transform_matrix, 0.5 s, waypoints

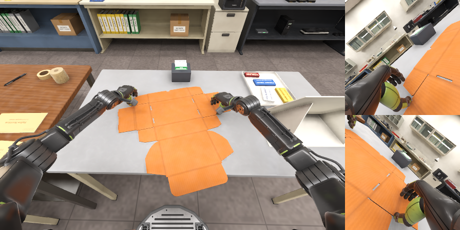R 617 -229 803, 24 7 -97, 92 29 25, 45, tips 15 16 125, 21 77 125, 4 76 125, -12 77 122, -28 79 109. L 678 216 804, 32 -7 -94, -92 19 -33, 43, tips 16 -18 124, 21 -76 125, 4 -76 125, -12 -77 122, -28 -79 109. Base. Head 0 50. Camera 98 0 1365, 64 0 -77, 0 -100 0
right matrix: -0.302 0.922 0.240 0.617 0.953 0.294 0.071 -0.229 -0.005 0.250 -0.968 0.803; gripper: 0.045; thumb: 0.015 0.016 0.125; index: 0.021 0.077 0.125; middle: 0.004 0.076 0.125; ring: -0.012 0.077 0.122; little: -0.028 0.079 0.109
left matrix: -0.201 -0.925 0.323 0.678 -0.980 0.190 -0.065 0.216 -0.001 -0.330 -0.944 0.804; gripper: 0.043; thumb: 0.016 -0.018 0.124; index: 0.021 -0.076 0.125; middle: 0.004 -0.076 0.125; ring: -0.012 -0.077 0.122; little: -0.028 -0.079 0.109
base: 0.000 0.000 0.000
head: 0.000 0.874

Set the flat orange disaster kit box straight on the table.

right matrix: -0.247 0.928 0.278 0.643 0.969 0.236 0.071 -0.214 0.000 0.287 -0.958 0.800; gripper: 0.043; thumb: 0.015 0.019 0.124; index: 0.021 0.076 0.125; little: -0.027 0.079 0.109
left matrix: -0.382 -0.895 0.229 0.588 -0.924 0.369 -0.098 0.228 0.003 -0.249 -0.968 0.798; gripper: 0.050; thumb: 0.015 -0.012 0.125; middle: 0.004 -0.077 0.125; little: -0.027 -0.079 0.109
head: 0.002 0.873
